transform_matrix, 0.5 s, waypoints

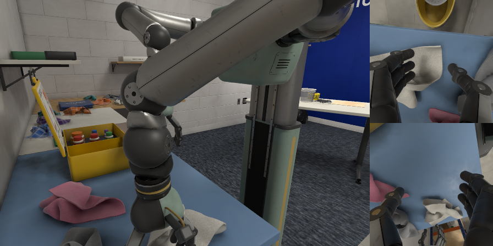R 420 -16 166, 0 0 -100, -94 33 0, 100, tips 0 -59 145, 23 57 147, 0 59 147, -23 58 147. L 551 286 56, -8 0 -100, 100 4 -8, 59, tips 0 39 145, 23 -38 146, 0 -38 146, -23 -38 146. Base. Camera 676 580 412, -49 -83 -28, -86 51 1
right matrix: -0.334 -0.943 -0.001 0.420 -0.943 0.334 0.003 -0.016 -0.002 0.002 -1.000 0.166; gripper: 0.100; thumb: 0.000 -0.059 0.145; index: 0.023 0.057 0.147; middle: 0.000 0.059 0.147; ring: -0.023 0.058 0.147
left matrix: -0.038 0.996 -0.079 0.551 0.999 0.038 0.001 0.286 0.004 -0.079 -0.997 0.056; gripper: 0.059; thumb: 0.000 0.039 0.145; index: 0.023 -0.038 0.146; middle: 0.000 -0.038 0.146; ring: -0.023 -0.038 0.146
base: 0.000 0.000 0.000

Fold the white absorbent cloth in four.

right matrix: -0.334 -0.943 -0.001 0.420 -0.943 0.334 0.003 -0.016 -0.002 0.002 -1.000 0.165; thumb: 0.000 -0.060 0.145; index: 0.023 0.058 0.147
left matrix: -0.079 0.994 -0.080 0.554 0.997 0.079 -0.003 0.287 0.003 -0.080 -0.997 0.044; gripper: 0.042; thumb: 0.000 0.025 0.142; index: 0.023 -0.030 0.145; middle: 0.000 -0.030 0.145; ring: -0.023 -0.030 0.145
